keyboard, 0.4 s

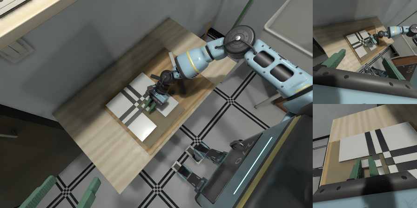R -56 745 229, -53 64 -55, -72 0 69, 21. L -192 350 -65, 16 67 72, 97 -25 1, 110. Base. Camera 806, -1 95 32, 100 1 0

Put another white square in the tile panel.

R> a1 f1 s2 x8
